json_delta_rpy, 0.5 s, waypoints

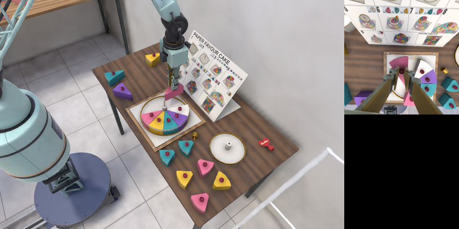R 715 -138 156, -1 1 -100, -13 -99 -1, 18. Base. Camera 265 -797 971, 33 49 -80, 83 -56 0

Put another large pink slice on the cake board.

{"arm": {"position": {"x": 5.0, "y": -48.3, "z": 4.4}, "rotation": {"roll": -0.6, "pitch": -0.2, "yaw": -17.7}, "grip": 0.07}, "base": {"forward": -0.2, "left": 0.0, "turn_left": 0.0}}
